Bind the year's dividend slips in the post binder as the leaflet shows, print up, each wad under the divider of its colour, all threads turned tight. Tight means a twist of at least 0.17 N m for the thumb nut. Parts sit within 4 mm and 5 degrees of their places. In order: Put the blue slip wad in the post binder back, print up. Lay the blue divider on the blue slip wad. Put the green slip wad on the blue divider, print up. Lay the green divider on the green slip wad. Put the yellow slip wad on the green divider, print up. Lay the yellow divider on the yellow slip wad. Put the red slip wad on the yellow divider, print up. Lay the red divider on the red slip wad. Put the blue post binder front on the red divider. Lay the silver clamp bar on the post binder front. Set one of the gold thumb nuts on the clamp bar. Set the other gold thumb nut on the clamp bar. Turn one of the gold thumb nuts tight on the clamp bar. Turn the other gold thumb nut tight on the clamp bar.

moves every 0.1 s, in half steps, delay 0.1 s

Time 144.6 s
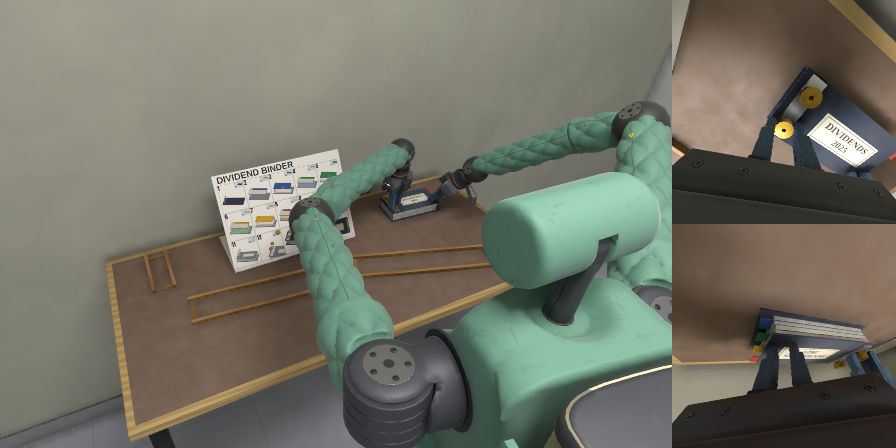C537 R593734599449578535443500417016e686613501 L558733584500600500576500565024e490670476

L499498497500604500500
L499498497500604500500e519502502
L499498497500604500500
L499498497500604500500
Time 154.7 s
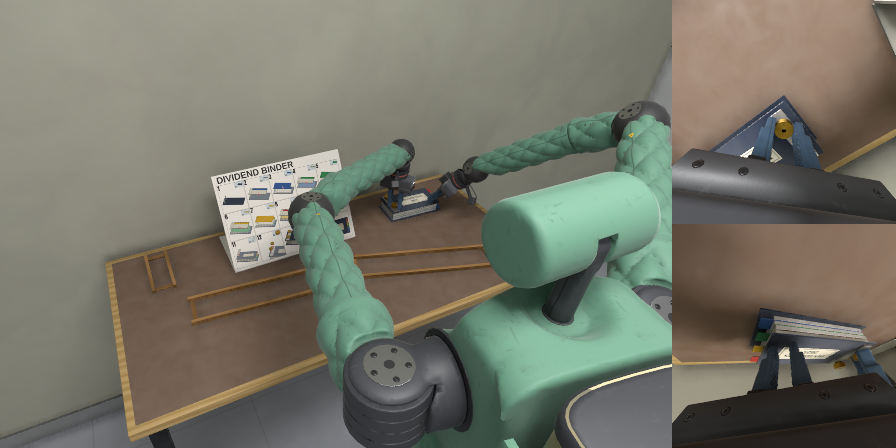C537 R593734599449578535444500417016e686612501 L558734584500600500411500546024e490666477

L499496497501500498509
hold
hold
L499498497500492500500
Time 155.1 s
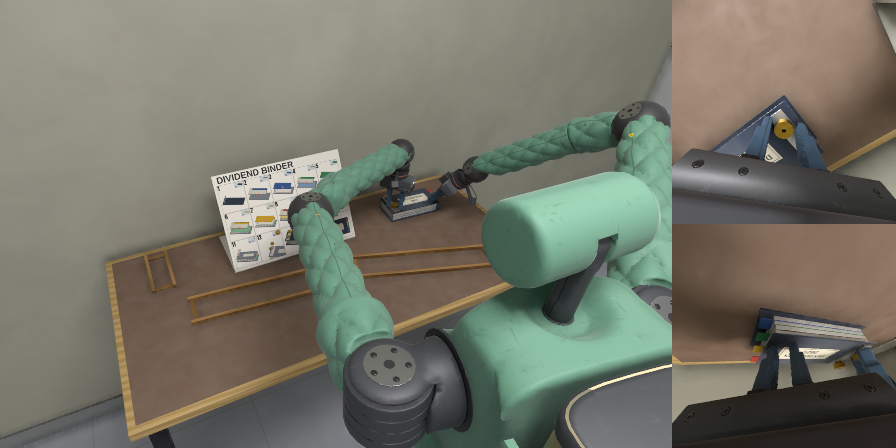C537 R593734599449578535444500417016e686612501 L558734584500600500411500546033e489666477

L499498497500456500500
L499498497500416500500e524508506
L499496497500400500500
L499494497500396500500
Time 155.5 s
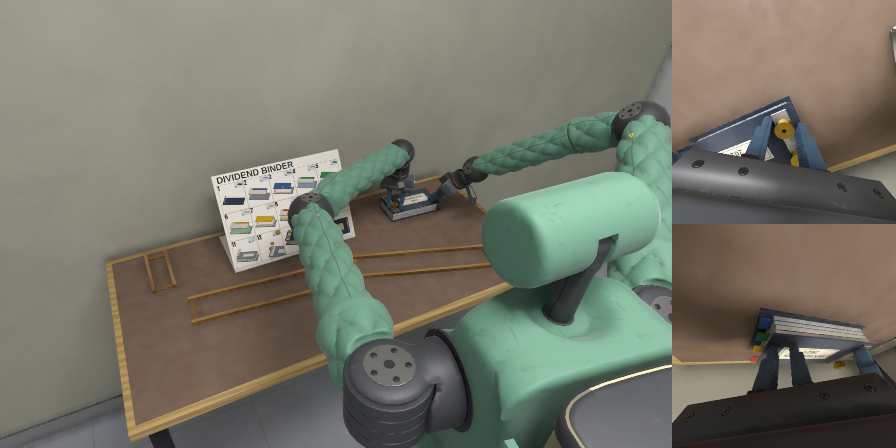C537 R593734599449578535444500417016e686613501 L558734584500600500401500515033e489666477

L497498497500398500500e524512506
L497498497500394500500
L499496497500394500500e524508506
L499498497500394500500
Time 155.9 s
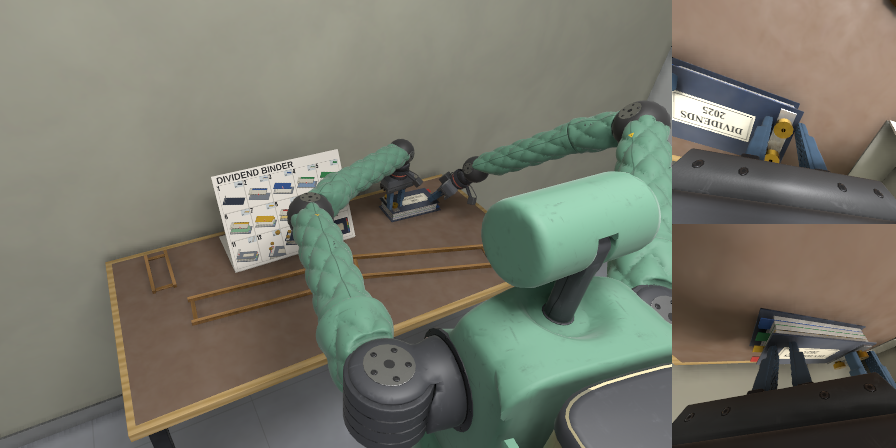C537 R593734599449578535444500417016e686612501 L558734584500600500414500450033e489666476

L498494499500394500500
L499498497500394500500e525510507
L499498497499394502500
L499496497500396500500
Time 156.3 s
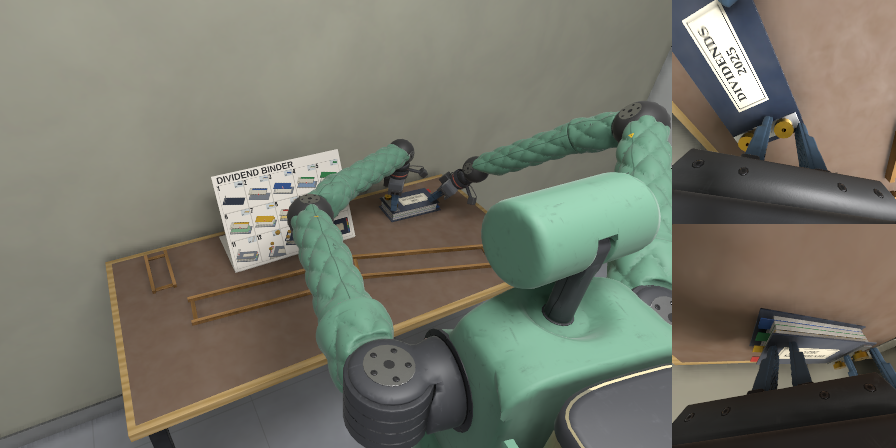C537 R593734599449578535444500417016e686613501 L558734584500600500486500401033e489667477

L499496497500396500500e523514503
L499496497500396500500
L499496497500396500500e523510503
L499498497500396500500
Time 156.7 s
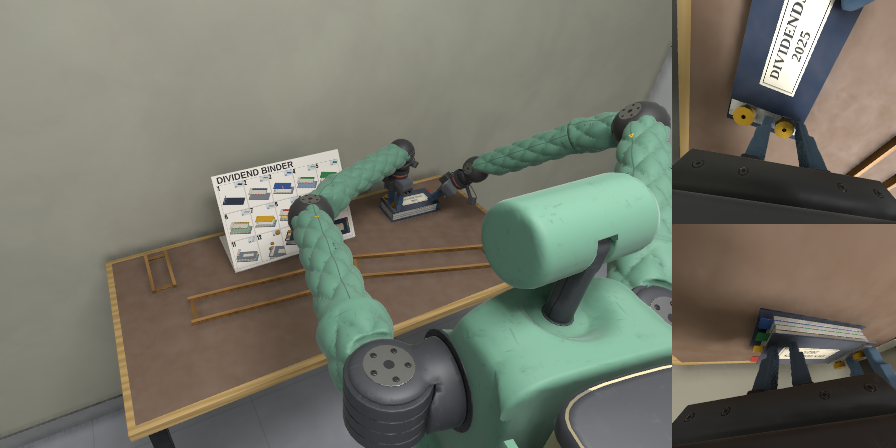C537 R593734599449578535444500417016e686613501 L558734584500600500560500420033e489668477

L499496497500396500500
L500498496500394500500e525512507
L499498497500394500500
L499496497500396500500
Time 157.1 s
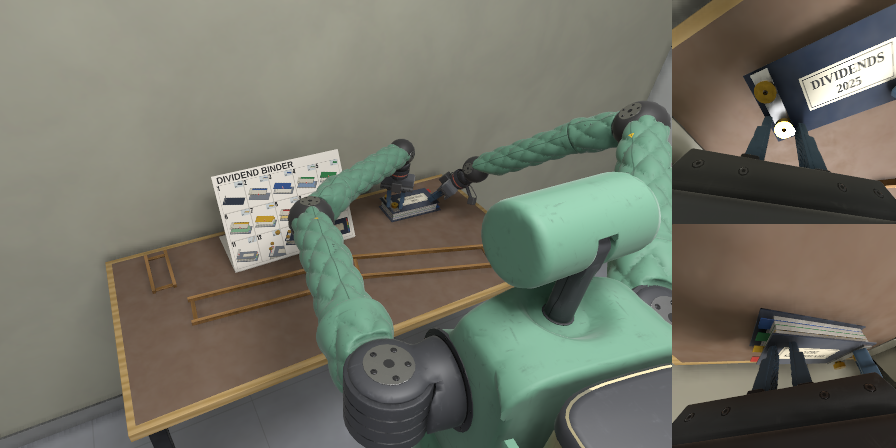C537 R593734599449578535444500417016e686612501 L558734584500600500597500477033e490668476

L499498497500394500500e523512503
L499498497500396500500
L499496497500396500500
L499498497500398500500e523512503
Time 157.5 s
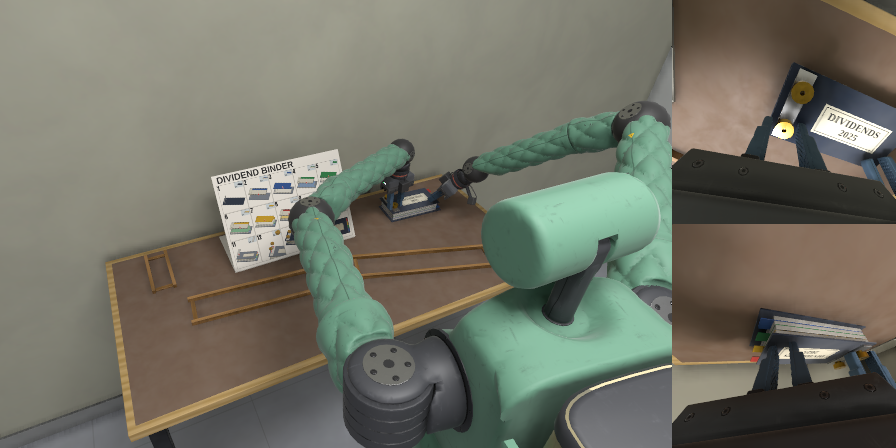C537 R593734599449578535444500417016e686613501 L558734584500600500579500562033e490669476

L499496497502396501500
L499494497502396501500
L499498497500396500500e524512504
L499498497500394500500
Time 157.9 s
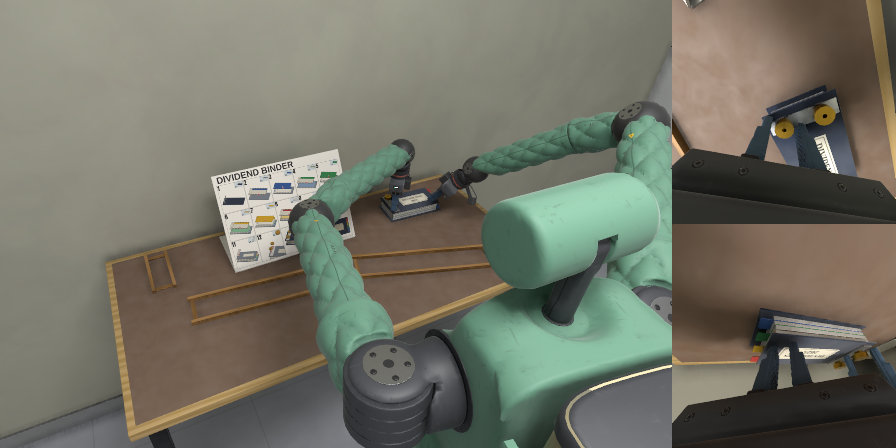C537 R593734599449578535444500417016e686613501 L558734583500600500513500599033e490671476

L499496497500396500500
L499498497500402500500e522514501
L499496497502438501500
L499496497502478501500
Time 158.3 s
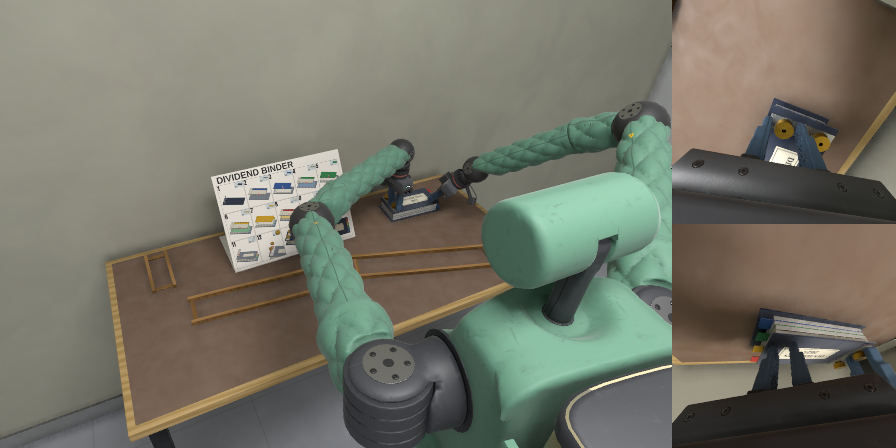C537 R593734599449578535444500417016e686613501 L558734584500600499440501580033e490672476

hold
hold
L499498497500500500486
hold
hold
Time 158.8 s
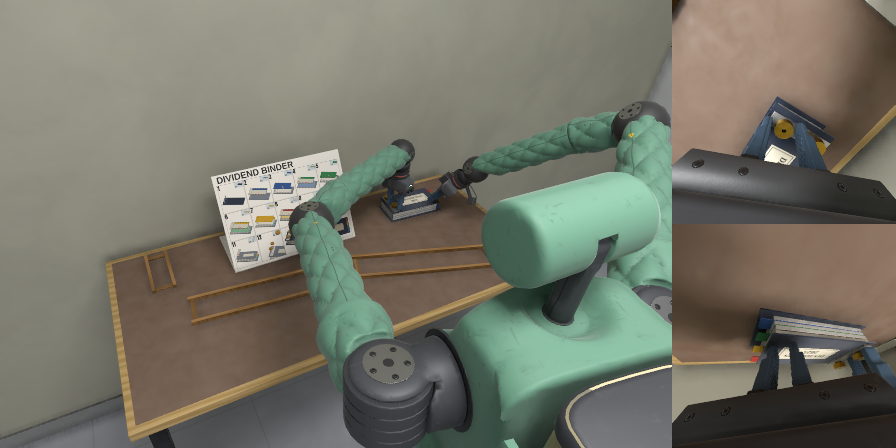C537 R593734599449578535444500417016e686612501 L558734584500600500432500574033e490672476

L499496497
hold
hold
L499496497500524500494
L499496497500566500500
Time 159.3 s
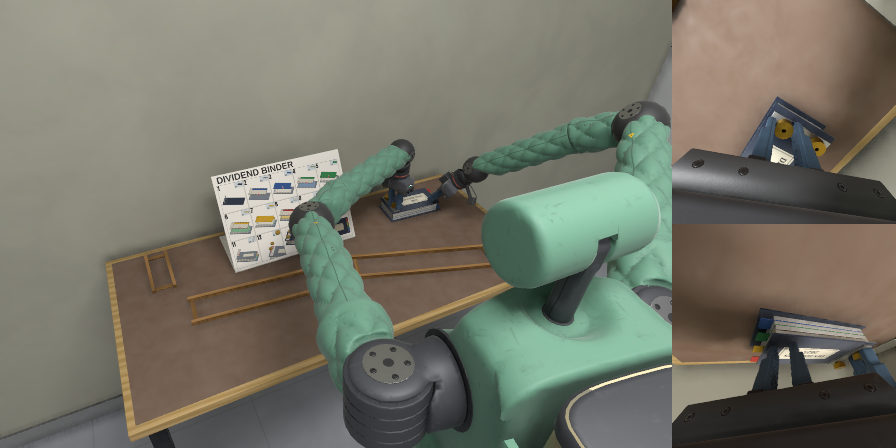C537 R593734599449578535444500417016e686612501 L558734584500600500434500575023e490672476

L499496497500594500500e522498505
L499496497500602500500
L499496497498604499500
L499496497498604499500e523500503
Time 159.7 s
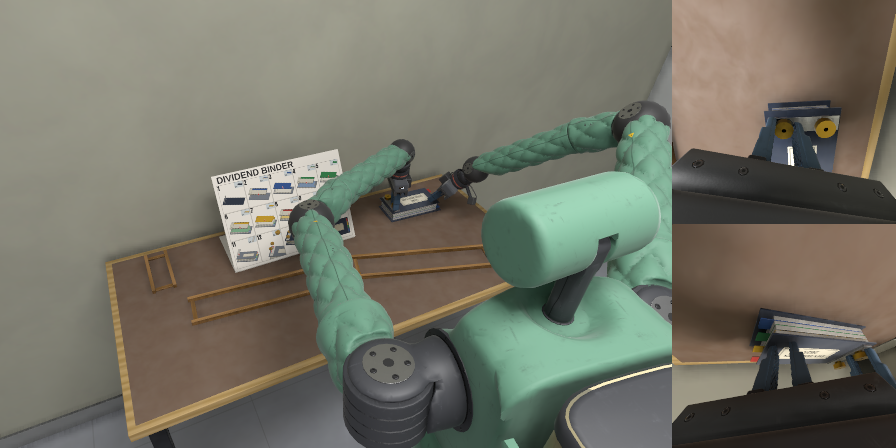C537 R593734599449578535444500417016e686612501 L558734584500600500498500600023e490671476

L499496497500604500500
L499496497500606500500e524500506
L499496497500606500500
L499496497500602500500e524504506
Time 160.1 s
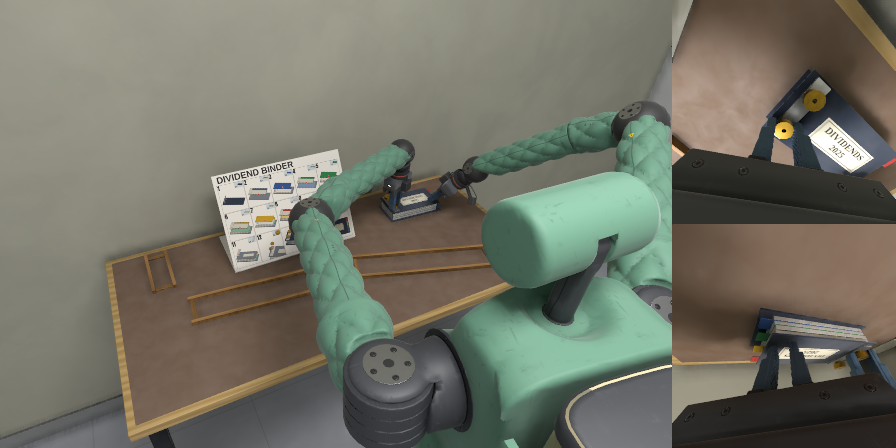C537 R593734599449578535444500417016e686612501 L558734584500600500570500572023e490670476

L499496497500604500500
L499496497500604500500e522500505
L499496497500606500500
L499496497500604500500
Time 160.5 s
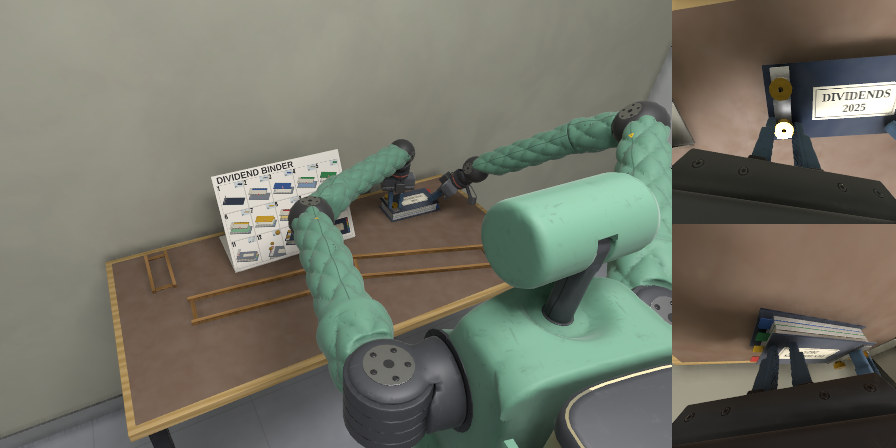C537 R593734599449578535444500417016e686613501 L558734584500600500600500501023e490669476

L497496497500604500500e520500504
L497496497500604500500
L497496497500604500500
L499496497500604500500e525508507
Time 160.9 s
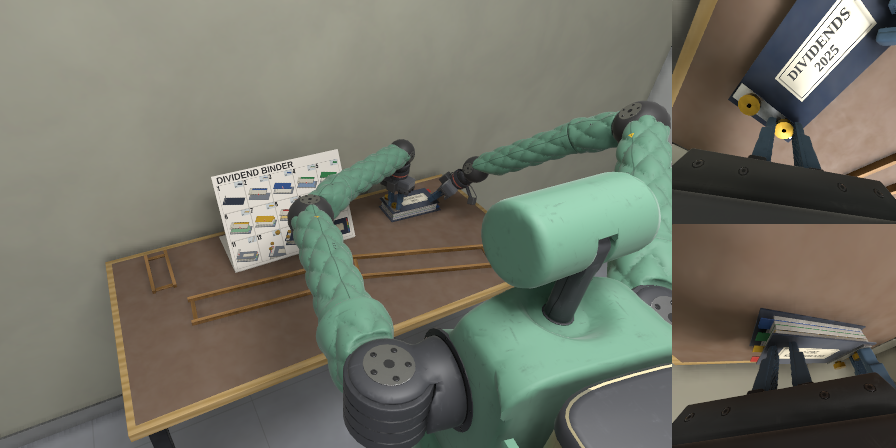C537 R593734599449578535444500417016e686612501 L558734584500600500571500430023e489668476

L499496497500604500500
L499496497500604500500e524500506
L497496497500604500500
L497496497500604500500
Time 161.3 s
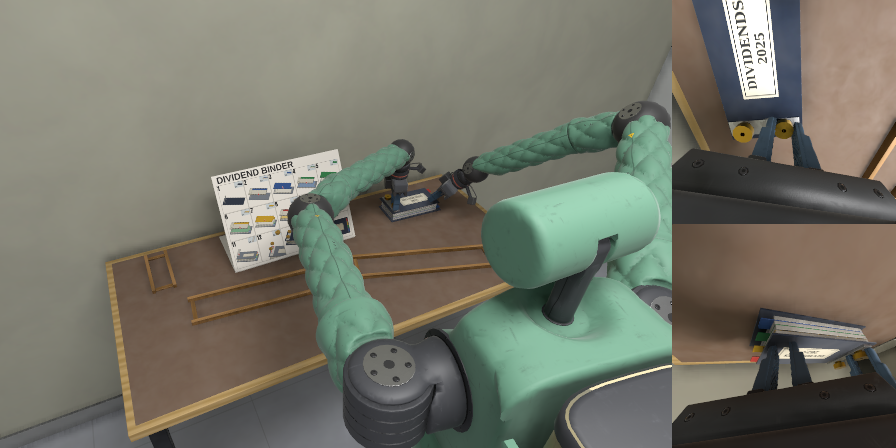C537 R593734599449578535443500417016e686612501 L558734584500600500501500400023e489667477

L497496497500606500500e524506506
L499496497500606500500
L499496497500604500500
L499496497502606501500e522506505
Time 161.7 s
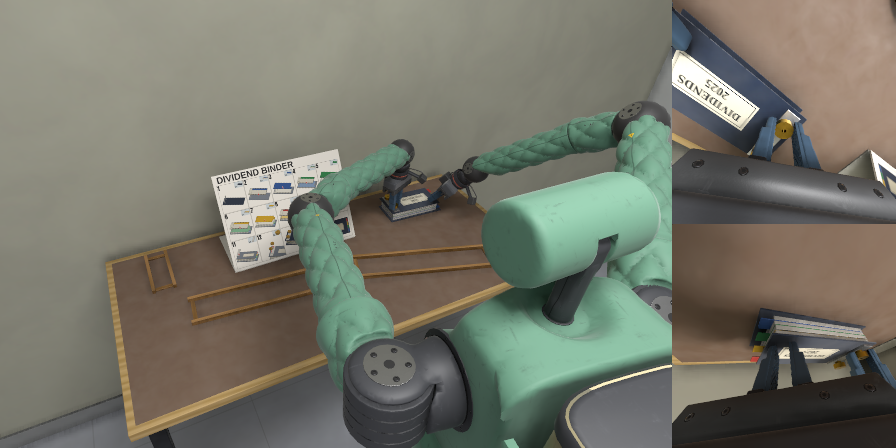C537 R593734599449578535443500417016e686612501 L558734584500600500429500429023e489666477

L499496497502606501500
L499496497500604500500
L499496497500606500500e525506507
L499496497500604500500
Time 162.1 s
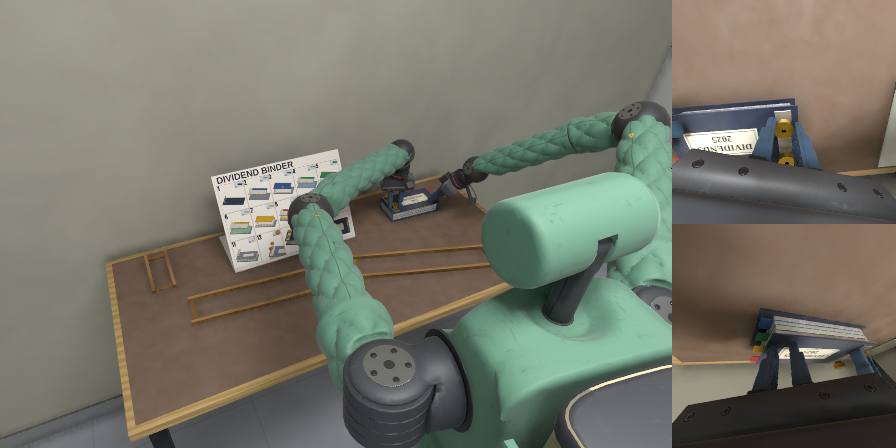C537 R593734599449578535443500417016e686612501 L558734584500600500400500501023e489666477

L499496497500582500500
L499496497500540500500
L499496497500510500500
hold
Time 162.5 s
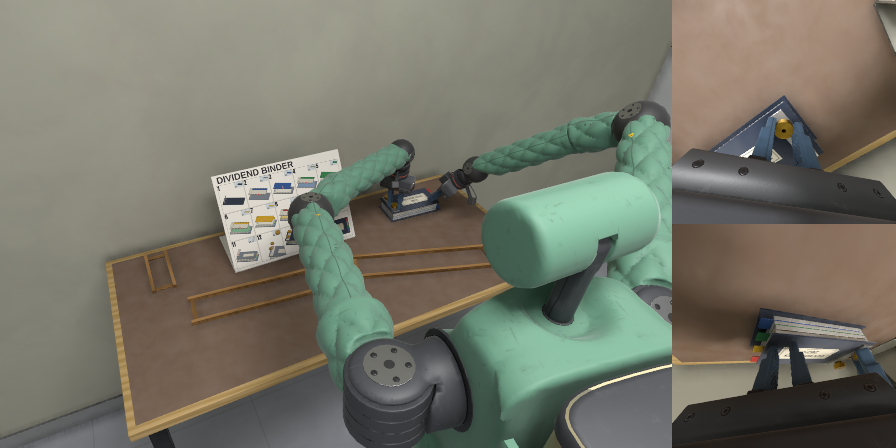C537 R593734599449578535443500418016e686612501 L558734584500600500411500545023e489666477

hold
L499496497500500500510
hold
hold
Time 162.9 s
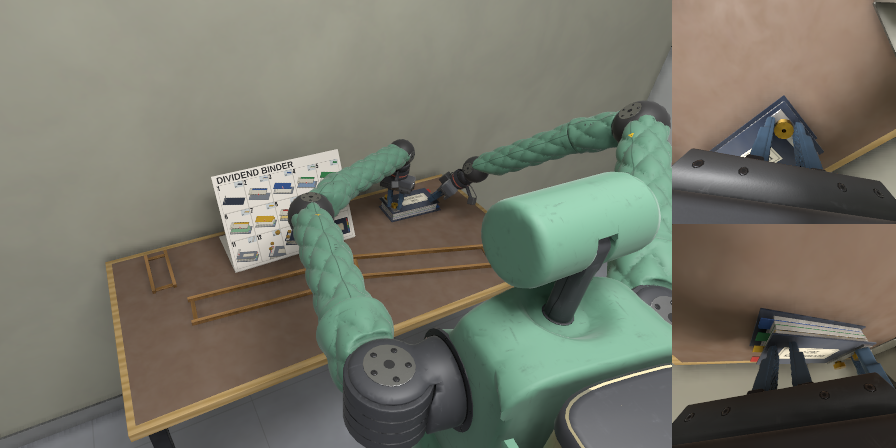C537 R593734599449578535443500418016e686612501 L558734584500600500411500546033e489666477

hold
L499498497500476500500e521504503
L499498497500432500500
L499496497500402500500
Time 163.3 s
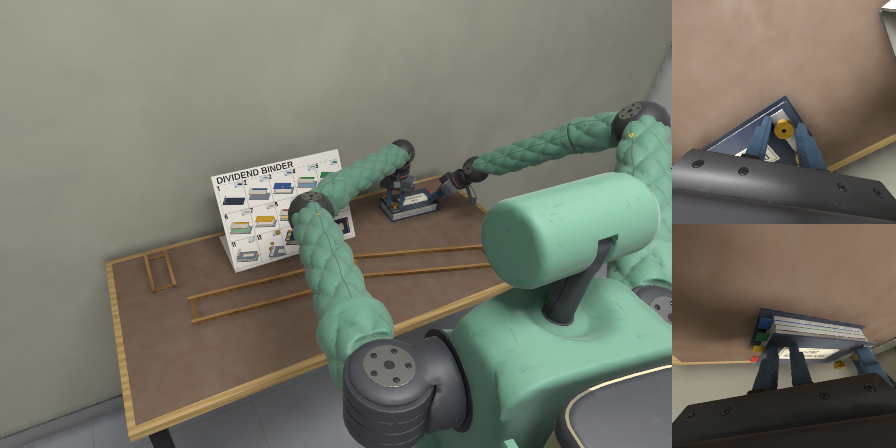C537 R593734599449578535443500418016e686612501 L558734584500600500406500533033e490665477

L499496497500392500500e523510503
L497498497500392500500
L499496497500392500500
L499498497500390500500e523512503
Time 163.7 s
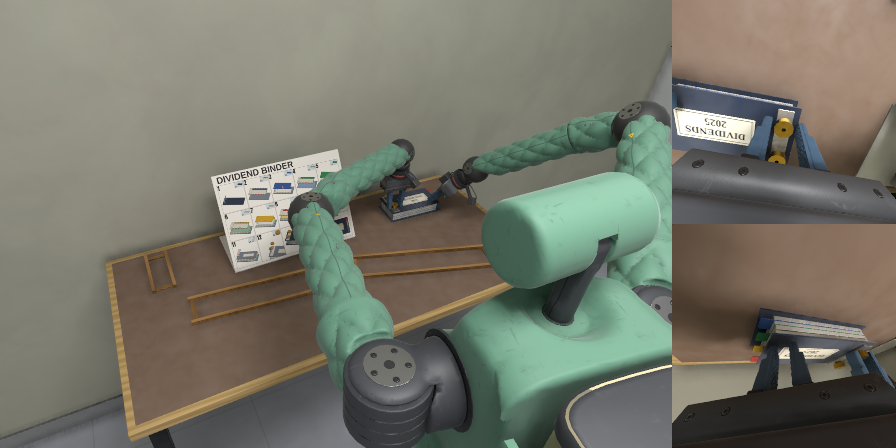C537 R593734599449578535443500418016e686612501 L558734584500600500411500454033e489666477

L499496497502392501500
L499494497502390501500
L499498497500392500500e524512504
L498496499500392500500
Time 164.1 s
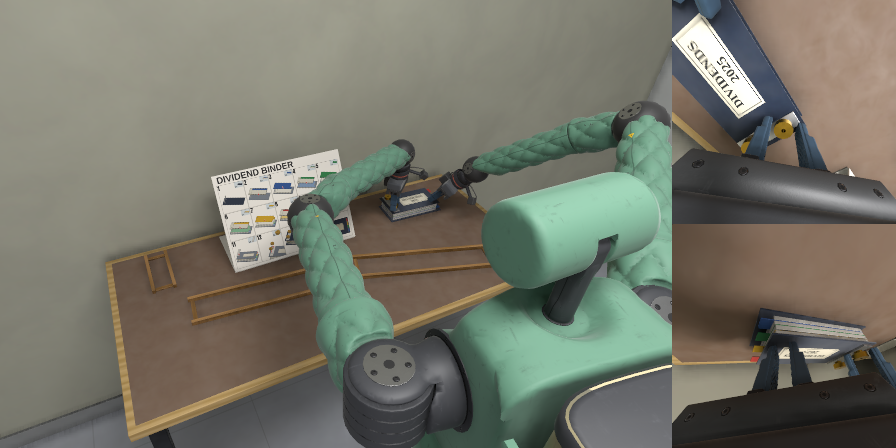C537 R593734599449578535443500418016e686612501 L558734583500600500473500404033e489667476

L499496497500392500500
L500498496500392500500e523514503
L499498497500392500500
L498496499500390500500e524508504
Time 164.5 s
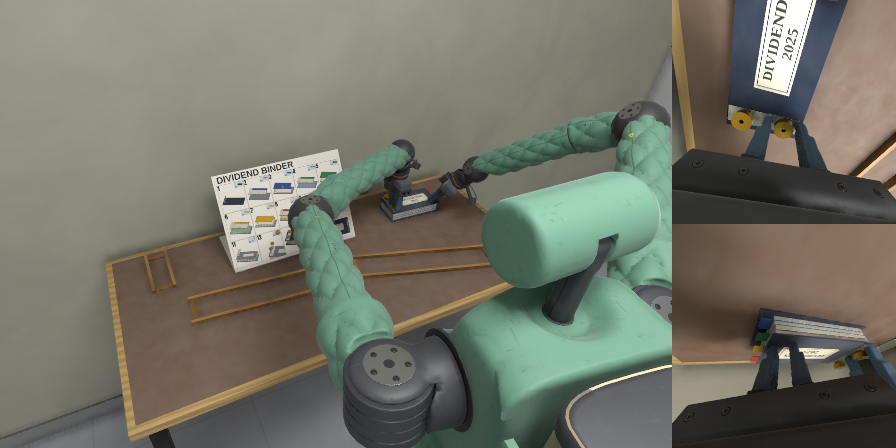C537 R593734599449578535443500418016e686612501 L558734584500600500551500414033e489668476

L499498497500390500500
L499496497500392500500
L499498497500392500500e524512504
L499496497500394500500
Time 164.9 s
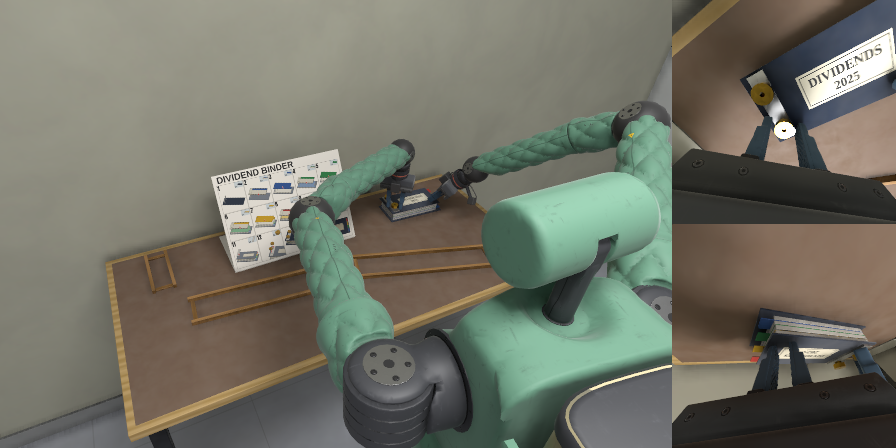C537 R593734599449578535443500418016e686612501 L558734584500600499598500480033e490669476

L499496497502392501500e521512503
L499498497502392501500
L499498497501392498500e522512505
L500498496501392498500
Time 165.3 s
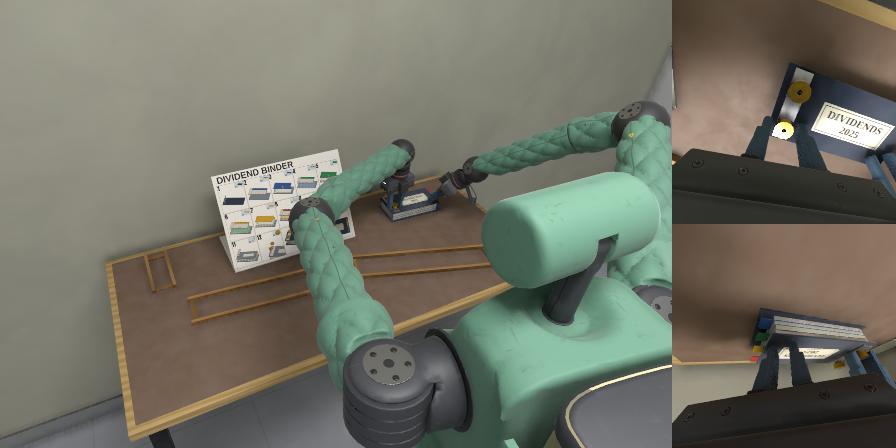C537 R593734599449578535443500418016e686612501 L558734584499600500587501549033e490669476

L497496497500390500500
L499498497500416500500e524512504
L499496497500460500500
hold
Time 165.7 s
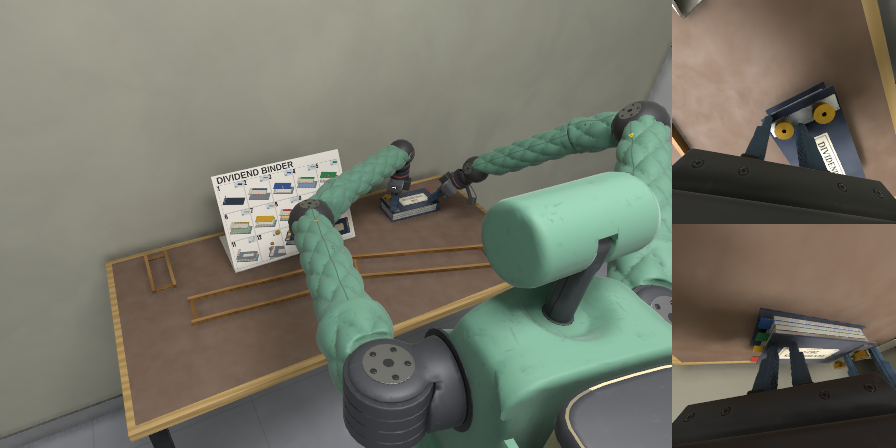C537 R593734599449578535443500417016e686612501 L558734584500600500527500596033e490671476

L499496497
hold
L499496497500500500480
hold
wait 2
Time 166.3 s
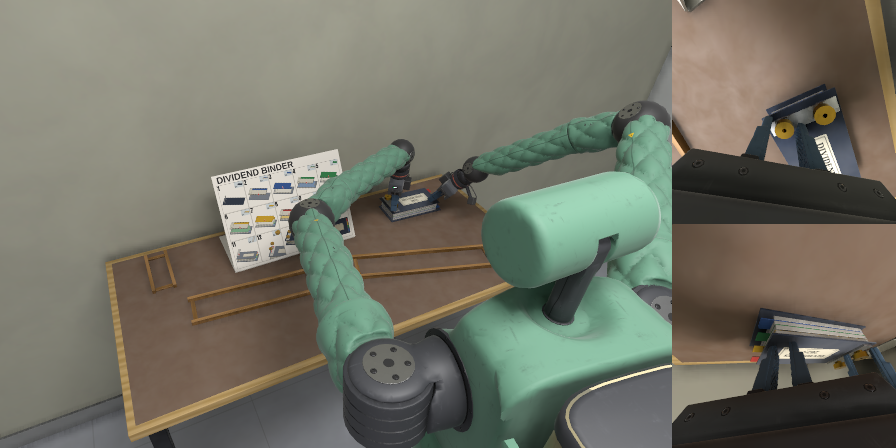C537 R593734599449578535443500417016e686612501 L558734583500600499526501597033e490670476

hold
hold
L499496497500526500500
L499496497500570500500
L499496497500598500500e524502506
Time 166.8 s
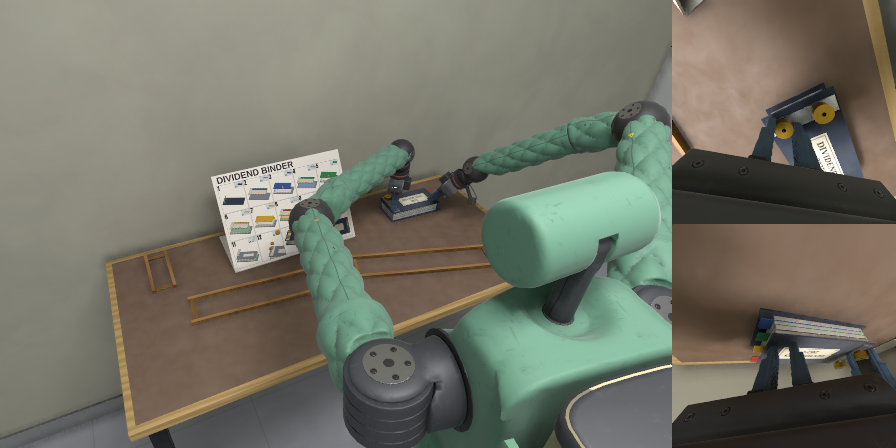C537 R593734599449578535444500417016e686612501 L558734583500600499533501594023e490670476

L499496497501610498500
L499496497501610498500e521498507
L499496497500612500500
L499496497500610500500
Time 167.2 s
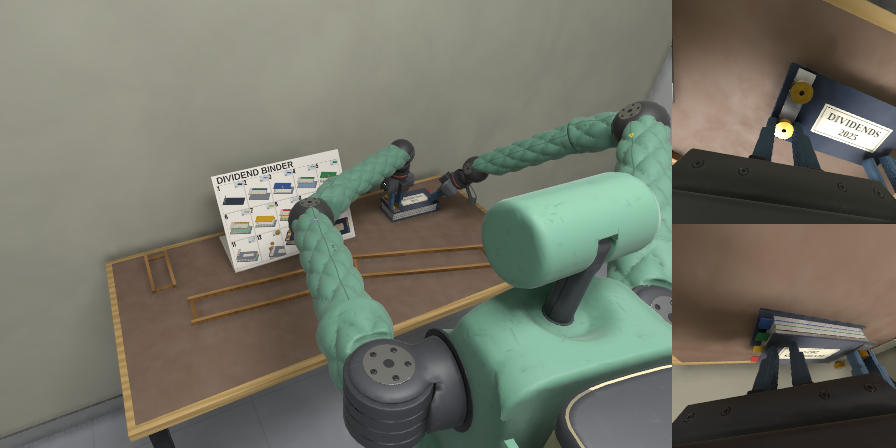C537 R593734599449578535444500417016e686612501 L558734584500600500590500543022e490669476

L499496497500612500500e523506503
L499496497500610500500
L499496497500612500500e521502503
L499496497500608500500
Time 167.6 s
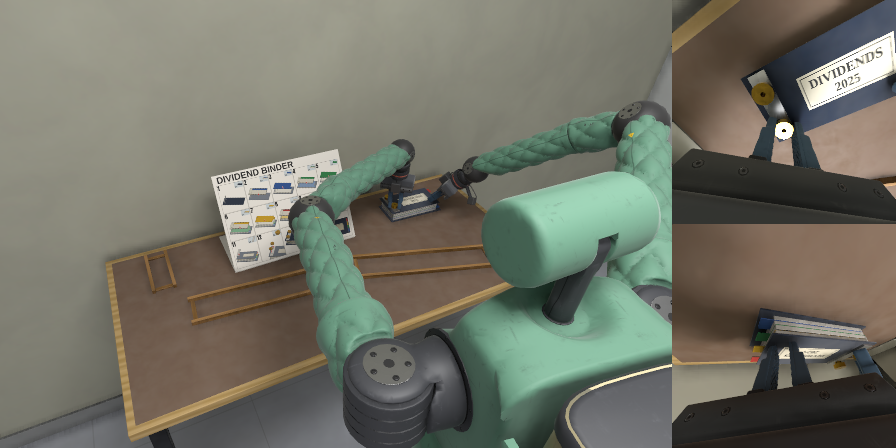C537 R593734599449578535443500417016e686612501 L558734584500600500593500463022e490668476

L499496497500610500500e524504506
L499496497500612500500
L499496497501610498500e518502504
L497496497501610498500
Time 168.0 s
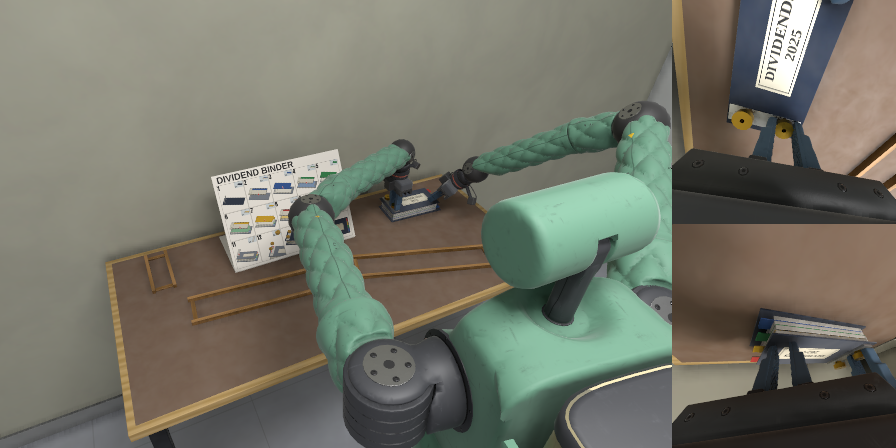C537 R593734599449578535443500418016e686613501 L558734584499600500545500411022e490667477

L496496498500610500500
L496496498500610500500e525506507
L499498497500612500500
L500496496500586500500
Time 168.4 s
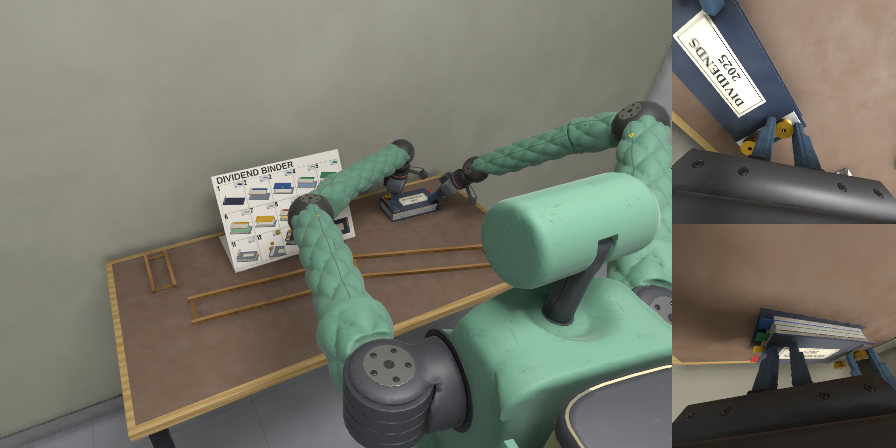C537 R593734599449578535443500418016e686612501 L558734584500600500465500406024e489666477

L500498496500544500500
hold
hold
L499498497500526500500
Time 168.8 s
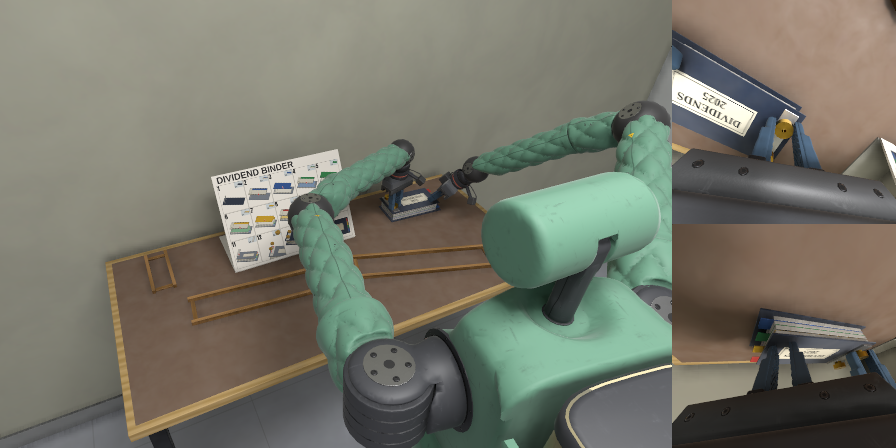C537 R593734599449578535443500418016e686612501 L558734584500600500425500434023e489667477

L499498497500546500500e525504507
L499496497500532500500
L499496497500512500500
hold
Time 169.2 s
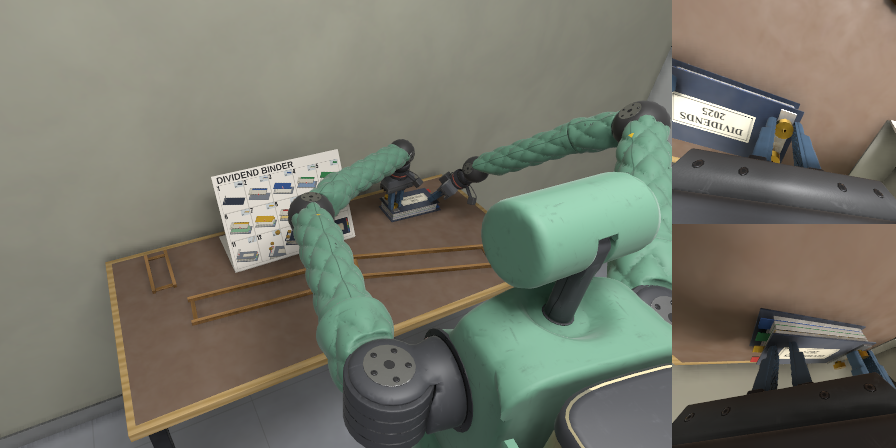C537 R593734599449578535443500418016e686612501 L558734584500600500413500451023e490666477

hold
L499496497500502500511
hold
hold
hold
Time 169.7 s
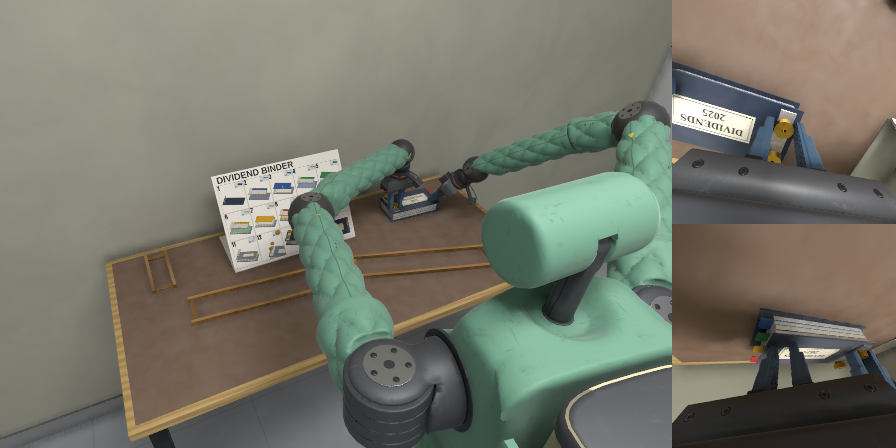C537 R593734599449578535443500418016e686612501 L558734584500600500412500452034e490666477

L499496497500494500500
L499488497500456500500
L499476497502416501500e518502504
L497472497502398501500e517496505
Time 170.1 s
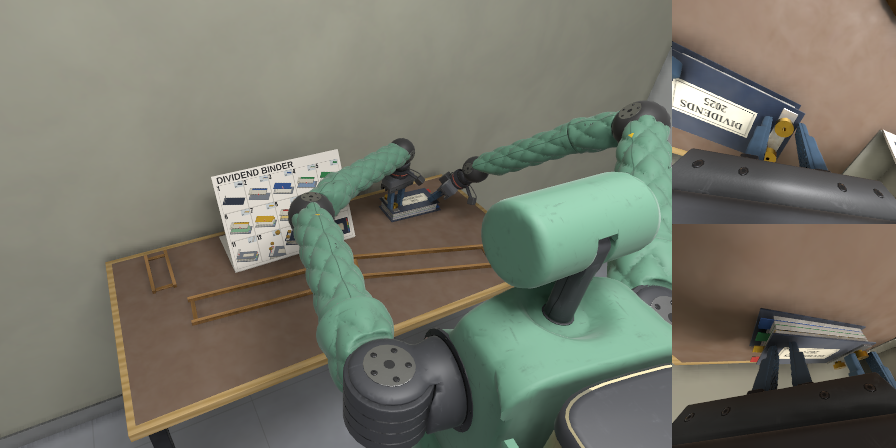C537 R593734599449578535443500418016e686612501 L558733584500600500425500434034e490666477

L497470497500394500500e521494507
L498480499500390500500e523504503
L498488504500390500503e527512503
L496496505501390498500e527512508
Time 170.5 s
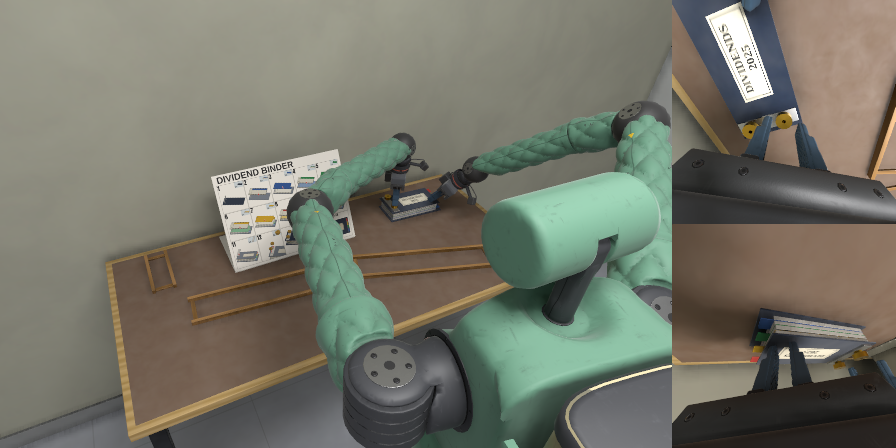C537 R593734599449578535443500418016e686612501 L558728584500600500496500400034e489663477

L492498508500388500500
L491498511500388500500
L491496516500388500500e539510506
L491496516500390500500e544504510
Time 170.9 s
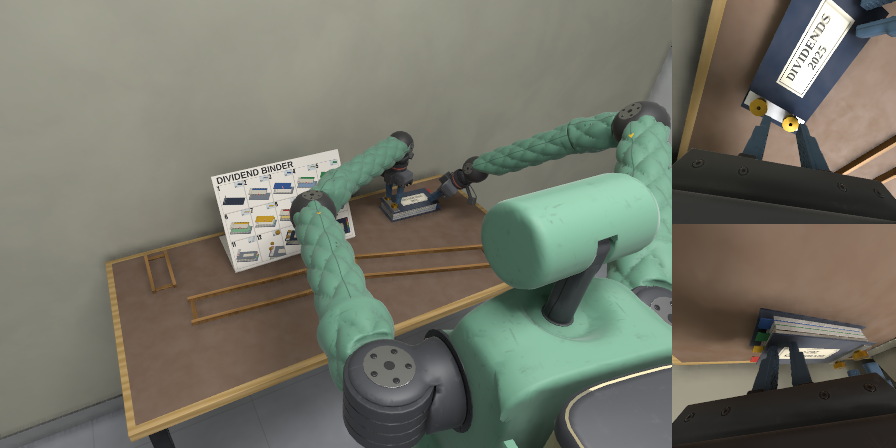C537 R593734599449578535443500418016e686613501 L556728587500600500573500431037e491665477

L492496518500386500500e545508507
L490498518500388500500e550512511
L488498519500388500500e549512508
L488496517502388501500e548510510
